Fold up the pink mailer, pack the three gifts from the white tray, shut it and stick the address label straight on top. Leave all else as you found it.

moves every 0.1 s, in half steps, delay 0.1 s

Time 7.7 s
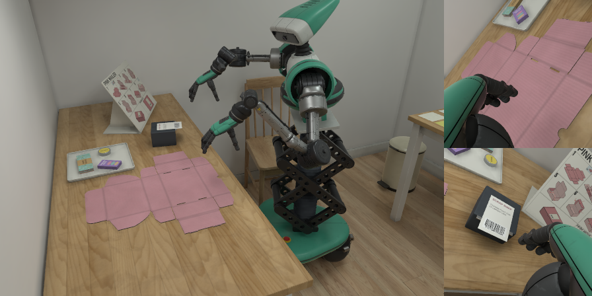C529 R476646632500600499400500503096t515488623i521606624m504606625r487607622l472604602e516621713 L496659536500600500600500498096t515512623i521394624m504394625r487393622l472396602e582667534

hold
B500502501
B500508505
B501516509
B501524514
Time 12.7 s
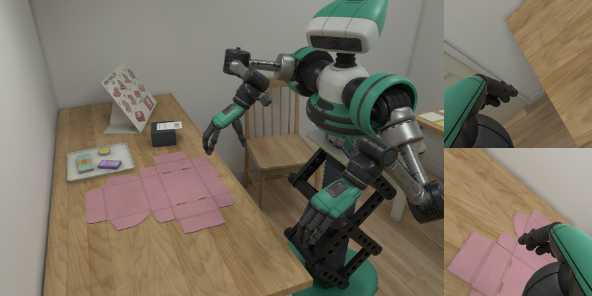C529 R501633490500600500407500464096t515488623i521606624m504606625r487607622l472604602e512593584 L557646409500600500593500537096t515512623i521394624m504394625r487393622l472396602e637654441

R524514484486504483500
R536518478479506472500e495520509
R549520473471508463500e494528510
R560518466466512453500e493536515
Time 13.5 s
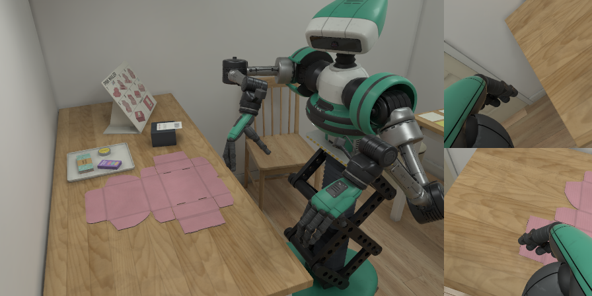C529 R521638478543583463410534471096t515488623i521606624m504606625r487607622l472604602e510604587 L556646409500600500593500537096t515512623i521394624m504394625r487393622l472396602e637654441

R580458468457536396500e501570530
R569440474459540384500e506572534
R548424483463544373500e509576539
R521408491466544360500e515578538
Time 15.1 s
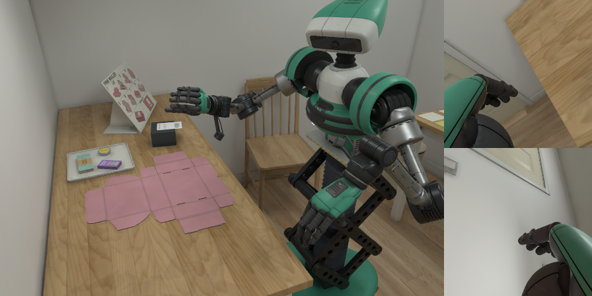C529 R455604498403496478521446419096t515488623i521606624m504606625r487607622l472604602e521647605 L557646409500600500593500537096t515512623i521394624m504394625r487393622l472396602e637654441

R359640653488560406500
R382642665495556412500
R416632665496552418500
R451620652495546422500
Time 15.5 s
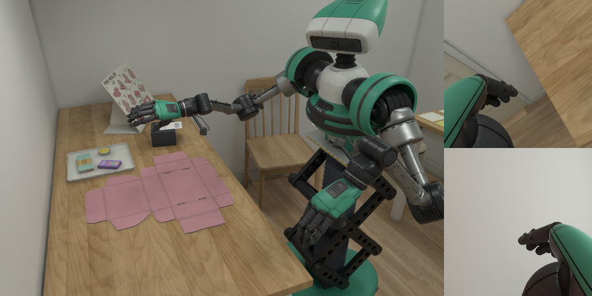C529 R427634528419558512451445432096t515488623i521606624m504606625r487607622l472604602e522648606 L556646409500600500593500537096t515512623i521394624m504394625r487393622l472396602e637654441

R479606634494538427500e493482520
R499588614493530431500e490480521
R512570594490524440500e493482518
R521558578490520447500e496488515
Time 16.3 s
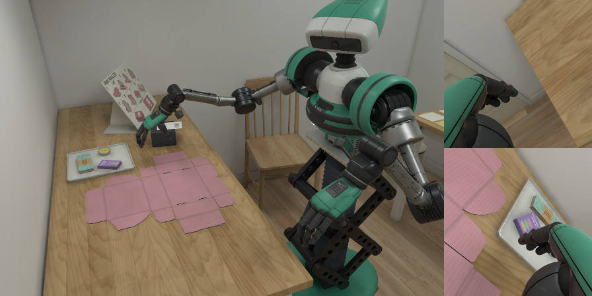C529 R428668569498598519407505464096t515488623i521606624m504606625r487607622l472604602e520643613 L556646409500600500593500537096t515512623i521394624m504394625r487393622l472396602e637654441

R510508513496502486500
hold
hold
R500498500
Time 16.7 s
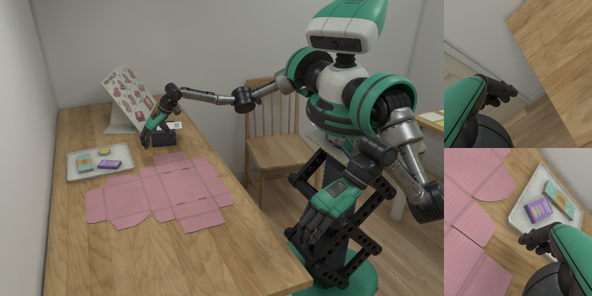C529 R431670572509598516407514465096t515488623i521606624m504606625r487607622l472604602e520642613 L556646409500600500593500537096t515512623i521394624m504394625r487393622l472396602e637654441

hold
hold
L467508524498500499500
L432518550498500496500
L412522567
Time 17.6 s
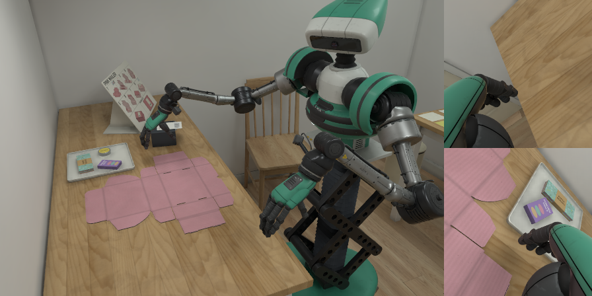C529 R431670572509598516407514465096t515488623i521606624m504606625r487607622l472604602e520642613 L535652425505600498593496537096t515512623i521394624m504394625r487393622l472396602e628650436

L411522566e412510512
L409522568498502499500e410514523
L411522569497502497500e409512531
L412522567498500496500e411506532
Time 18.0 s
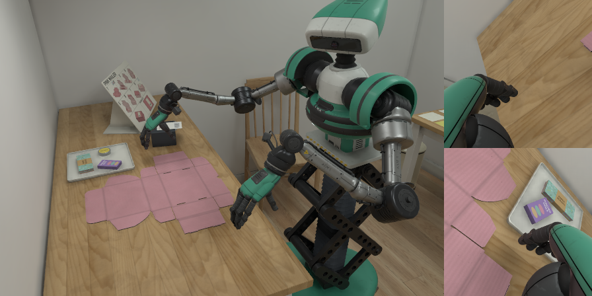C529 R431670572509598516407514465096t515488623i521606624m504606625r487607622l472604602e520642613 L518657438508600497593493537096t515512623i521394624m504394625r487393622l472396602e611651438

L414524569498500496500e412504536
L414522569498500496500e416502541
L412520567
L412522567497500497500
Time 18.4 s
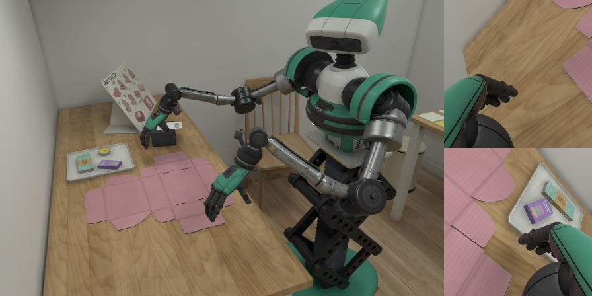C529 R431670572509598516407514465096t515488623i521606624m504606625r487607622l472604602e520642613 L501661451512599496592490537096t515512623i521394624m504394625r487393622l472396602e593651445

L412524567497500497500
L414522569498500496500
L414522569498500496500
L412522567497502497500
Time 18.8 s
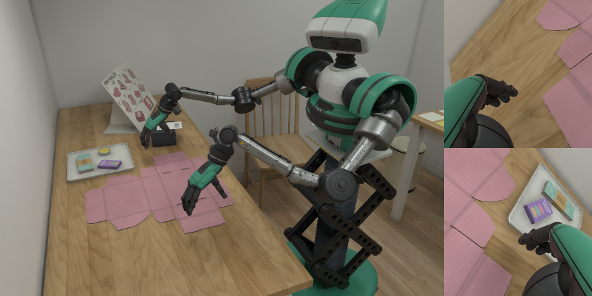C529 R431670572509598516407514465096t515488623i521606624m504606625r487607622l472604602e520642613 L483666463516599495592487538096t515512623i521394624m504394625r487393622l472396602e577648455

L418522564497502497500
L448514543
L479504519
hold
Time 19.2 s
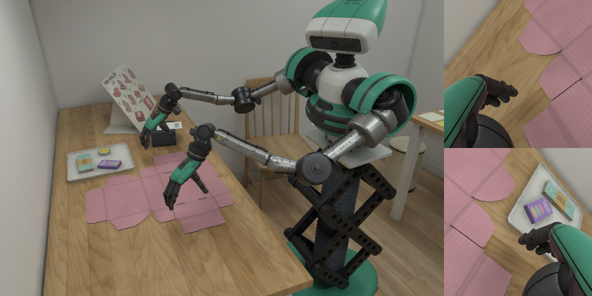C529 R431670572509598516407514465096t515488623i521606624m504606625r487607622l472604602e520642613 L470670473518598493592486537096t515512623i521394624m504394625r487393622l472396602e564642467

hold
hold
R497522500 L497522497
R493544499500502500500 L493544496
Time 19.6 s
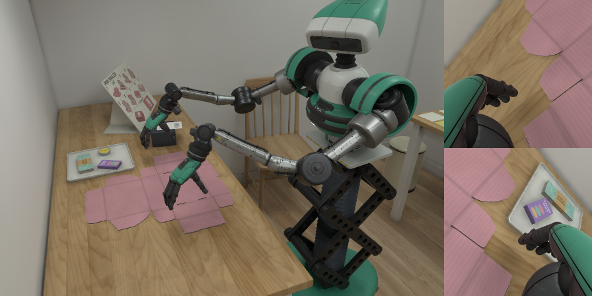C529 R431670572509598516407514465096t515488623i521606624m504606625r487607622l472604602e520642613 L470670473517598494592487537096t515512623i521394624m504394625r487393622l472396602e564642468

R491556498 L492558494
R491554495 L491554492
R493554496 L491554492
R494552498 L491552495
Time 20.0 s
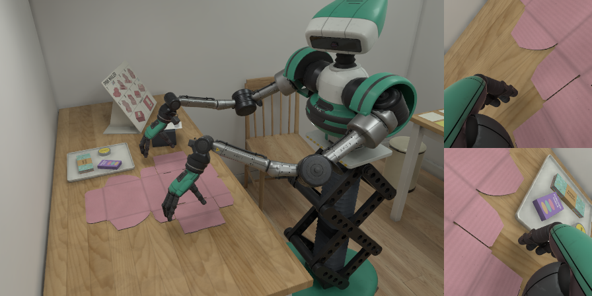C529 R429681572509598516407514466096t515488623i521606624m504606625r487607622l472604602e521644612 L468681472517598494592486537096t515512623i521394624m504394625r487393622l472396602e565644469

R494540500 L495542496
R497528500 L498530499
R500520500 L500520500
R503518500 L500518500
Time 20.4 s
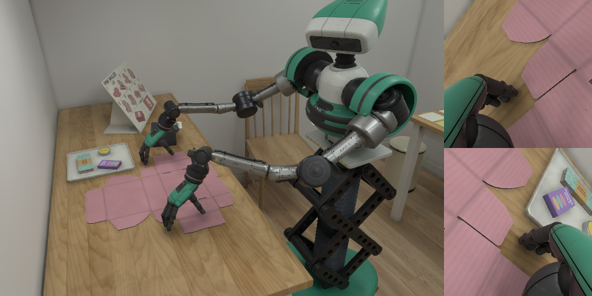C529 R428689571509598516407514466096t515488623i521606624m504606625r487607622l472604602e521646610 L467689471517598494592486537096t515512623i521394624m504394625r487393622l472396602e565646471

R503518500500500500500
L500514500
hold
hold
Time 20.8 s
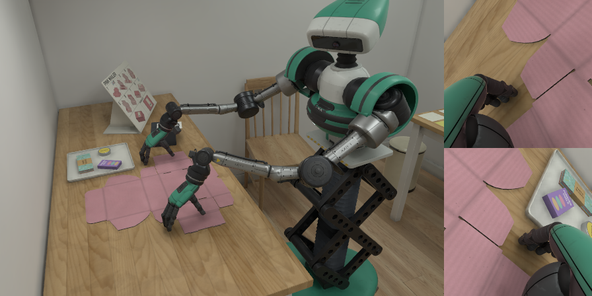C529 R428689571506599516407511466096t515488623i521606624m503606625r487607622l472604602e522647610 L467689471515599493592489537096t515512623i521394624m503394625r487393622l472396602e566646471

Rm502500501
R506512500 L502510504m501499501
R514508493 L505506512
R522506490 L509502521m502499501
R526504491m503499502 L512500523m503501501
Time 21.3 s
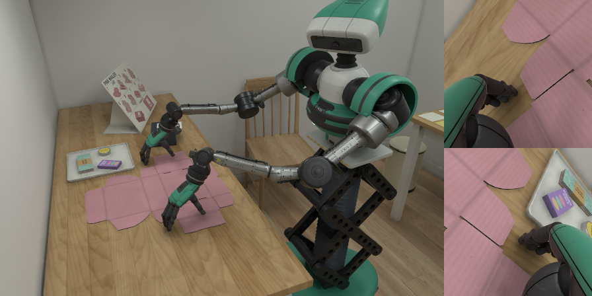C529 R429689571506599516407511466096t515488623i521606624m503608625r487607622l472604602e523648611 L467689472515599492592489538096t515512623i521394624m502392625r487393622l472396602e566647471

R527504496m503497502 L516500521
R530504502m503496502 L523500516m502503501
R538504498m503494502e512508523 L535500506503498497500m501503501
R550506487501498496500m502493501 L552502488m501504501
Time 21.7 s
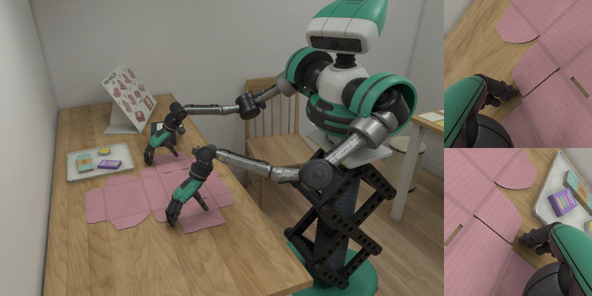C529 R434689570506599516407511466096t515488623i521606624m504611625r487607622l472604602e525650614 L470689476516598493592488537096t515512623i521394624m505391625r487393622l472396602e568649471

R559506476501496496500m501493501 L566502477501496498500e550528456
R564506470m501493501 L571502471m500503500
R565506469502496494500m500495501 L570502473500496497500m499502500
R564506470 L570502473501496496500
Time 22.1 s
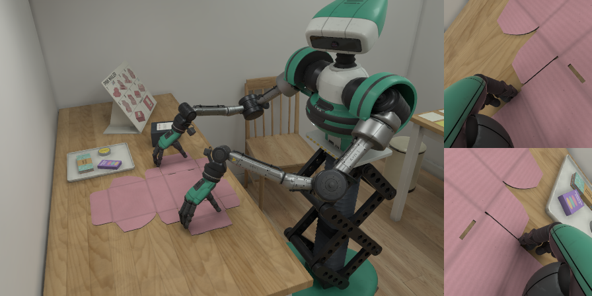C529 R444689566506599516407511465096t515488623i520607624m505606626r487607622l472604602e529653619 L482689473516599494591488539096t515512623i521394624m506394626r487393622l472396602e577655463

R564506470501496496500m500497500 L572502474m499501500
R566506472500496494500i501498501 L572502474501496498500m499501500
R565506469500496494500m501498500 L570502473
R564506470501496496500i502498501m501500500 L570500473500496497500m499500500
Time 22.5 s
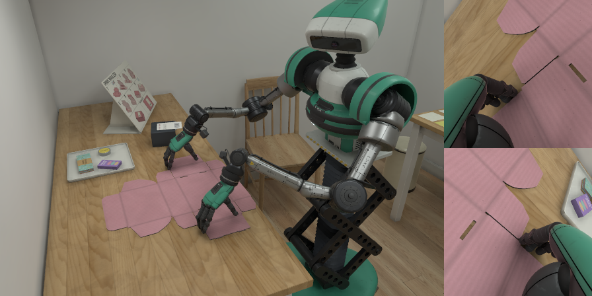C529 R456689560506599516408512463096t515488623i520607624m504604626r487607622l472604602e534657621 L496689469516599494590488541096t515512623i521394624m505395625r487393622l472396602e589659456

R564506470501494496500 L570500473
R564506470i502498501m500501500 L569500474501496498500
R564506470501496496500 L569500474501496498500m500499500
R565506469501496496500 L569502474
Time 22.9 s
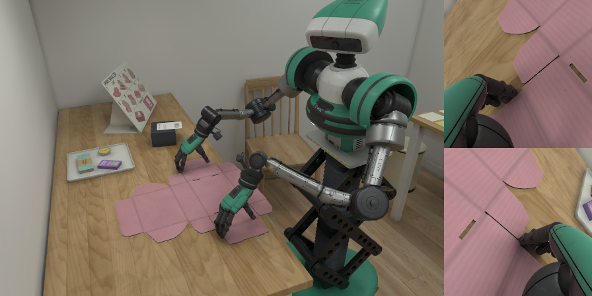C529 R468689555506599516409512461096t515488623i521606624m504605625r487607622l472604602e537660622 L510689463516598494590488543096t515512623i521394624m504395625r487393622l472396602e602661450

R567506470501496496500 L569502474500496497500
R564506470501496496500m500500501 L569502474
R551506477 L555500481e552484476
R529506488 L529500490e526488485
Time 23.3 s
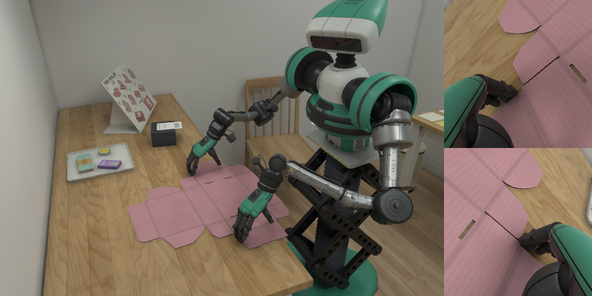C529 R480689549505599516409511459096t515488623i521606624m504606625r487607622l472604602e541662622 L524689459517598495588487545096t515512623i521394624m504393625r487393622l472396602e616660445

R511506496i502498501m501498500
hold
Ri501498501m502497500
hold
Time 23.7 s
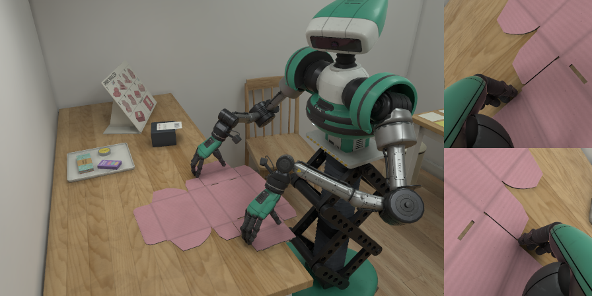C529 R483689547505599516410512459096t515488623i521606624m503607625r487607622l472604602e541663621 L527689457517598495588487545096t515512623i521394624m504394625r487393622l472396602e619658443

R506506500503498497500 L503500503500498500500m501499500
R507506498 L506500505
R508506499501496496500 L510500506
R510506501 L512500505501498498500
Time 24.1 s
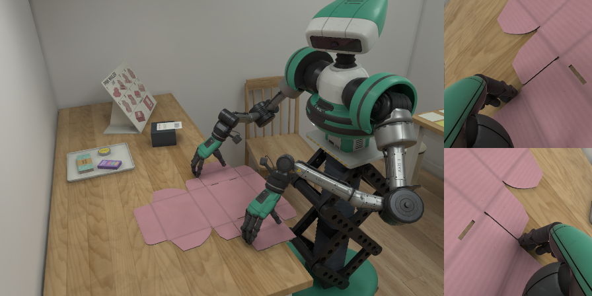C529 R483689547505598517410512458096t515488623i521606624m504606625r487607622l472604602e541663621 L528689458517598495588487546096t515512623i521394624m504393625r487393622l472396602e619658443

Rm500499501 L509500502
L504500501
Lm500501500
hold
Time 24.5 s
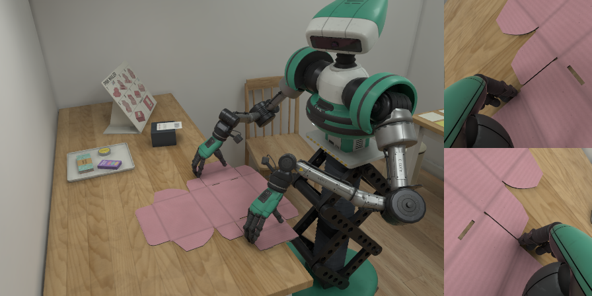C529 R484689547505599516410512457096t515488623i521606624m504607625r487607622l472604602e542663622 L530689459518598495587486546096t515512623i521394624m504393625r487393622l472396602e620658443

hold
R493464499 L492456491m499501500
R484426500 L486420486i500501500
R483430499i500499500 L487430487
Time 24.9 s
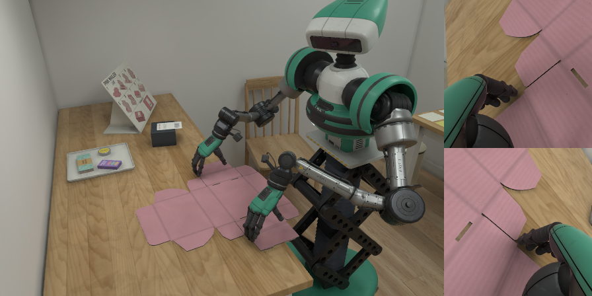C529 R484684547506598516411513457096t515488623i522604625m504606626r487607622l472604602e541663621 L529684457518598495587486547096t515512623i521394624m504394625r487393622l472396602e620658443

Ri499501499m500501499 L495472496
R500496500i499502499 Li500499500m501500500
hold
hold
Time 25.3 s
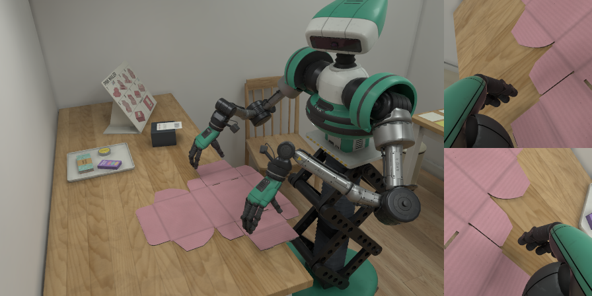C529 R482678547507598517411514457096t515488623i521605624m504606625r487607622l472604602e537661619 L528678457518598496587486546096t515512623i521394624m504394625r487393622l472396602e615657442

Lt505497501i500498499m500499500
Lt533476502i501490496m500492499r500497499
Lt556446489i503475486m500481495r499488496l498496497
Lt552421469i505466476m500467487r497476488l494493495
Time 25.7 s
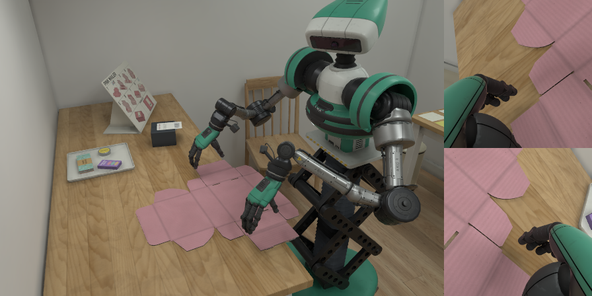C529 R482678547507598517411514457096t515488623i521606624m504606625r487607622l472604602e537661619 L528678457518598496587486547095t537499625i521389622m504389625r487391621l472395602e615657442

Lt514414454i505473478m500467483r496473484l491487489
Lt486437463m500477485l491485486
Lt479467480m500489491r498490492l494489489
Lt490489493i500499498m500494494r499492492
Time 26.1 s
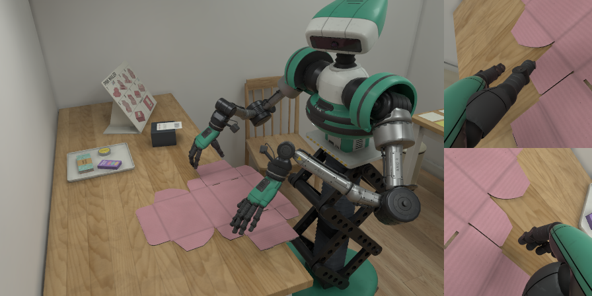C529 R482678547507598517411514457096t515488623i521606624m504606625r487607622l472604602e537661619 L528678457518598496587486547034t566404579i527357599m504351607r483362605l463384593e615657442

Lt492495498i500499498r499494493l498496496
Rt505503501i500503499 Li500499499m500498498l498495494
Rt533524502i501512495m500507499r500503499 Lt496498499i500500499
Rt556554489i503526485m500525494r499512496l498504497 Li500499499
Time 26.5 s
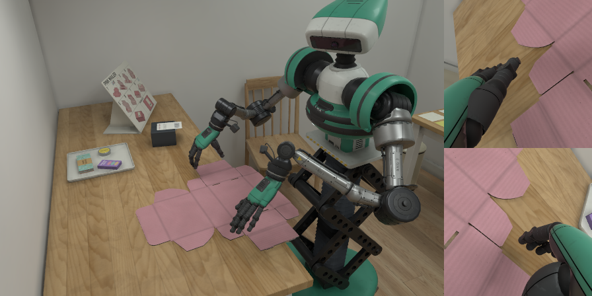C529 R482678547507598517411514457096t519490624i521608623m504607625r487607622l472604602e537661619 L528678457518598496587486546029t556397575i527358599m504347602r482356598l461379588e615657442

Rt552579469i505531478m500538484r497524488l494507495 Li500499498
Rt514586454i504522482m500535480r496527484l491513489
Rt486563463m500517488l491515486 Li500498497
Rt479533480m500508492r498510492l494511489 Li500498497
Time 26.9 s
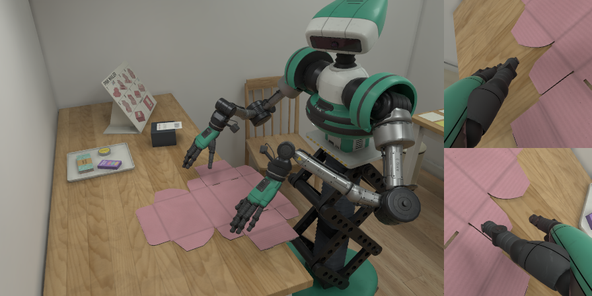C529 R482678547507598517411514457047t575581588i526640602m504648607r484634608l465612597e537661619 L528678457518598496587486546028t555396574i527359600m504347602r482355597l460379588e615657442

Rt488512493i501503496m500504496r499508492
Rt492505498r499506493l498504496
R506502502499492502500i500504495l498505494 L495506493502508504500
R513504506492478504500t497502499i500504496l499504495 L487514478504520511500
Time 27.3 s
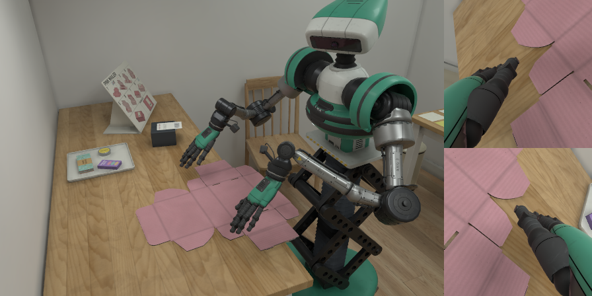C529 R482678547507598517411514457030t557603575i527641600m504653602r483644598l461619590e537661619 L528678457518598496588486546028t555396574i526359600m504347602r482355597l460379588e615657442

R519506508486468504500 L480520468504530517500
R521508510485464503500i500502498 L478522464505534519500
R522508508485462503500t501500500i500499501 L478524464506534521500l501500500
R521510510485462503500i500499501 L477524462506534521500
